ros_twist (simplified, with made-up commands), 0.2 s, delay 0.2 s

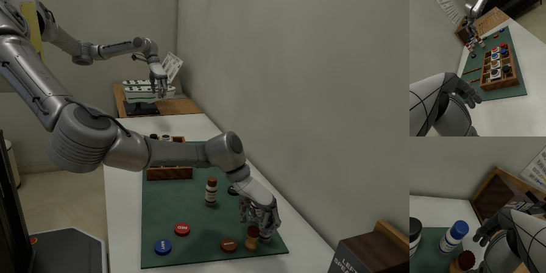R 679 -552 102, 0 0 -100, 66 -75 0, 50, tips 13 18 134, 26 84 135, 7 84 135, -11 44 71. L 573 309 212, 0 0 -100, -34 94 0, 60, tips 12 -13 134, 26 -89 136, 7 -89 135, -11 -44 71. Base. Camera 310 -1050 636, 33 84 -43, 94 -34 7

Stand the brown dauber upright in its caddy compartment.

right_twist: {linear: {x: 0.001, y: -0.002, z: -0.064}, angular: {x: 0.00, y: 0.00, z: 0.00}}
right_gripper: {position: 0.034}
right_thumb: {thumb_x: 0.003, thumb_y: 0.006, thumb_z: 0.000}
right_index: {index_x: 0.000, index_y: -0.013, index_z: 0.000}
right_middle: {middle_x: 0.000, middle_y: -0.014, middle_z: 0.000}
right_ring: {ring_x: 0.000, ring_y: 0.000, ring_z: 0.000}
left_twist: {linear: {x: 0.000, y: 0.000, z: 0.000}, angular: {x: 0.00, y: 0.00, z: 0.00}}
left_gripper: {position: 0.060}
left_thumb: {thumb_x: 0.000, thumb_y: 0.000, thumb_z: 0.000}
left_index: {index_x: 0.000, index_y: 0.000, index_z: 0.000}
left_middle: {middle_x: 0.000, middle_y: 0.000, middle_z: 0.000}
left_ring: {ring_x: 0.000, ring_y: 0.000, ring_z: 0.000}
cmd_vel: {linear: {x: 0.000, y: 0.000}, angular: {z: 0.00}}
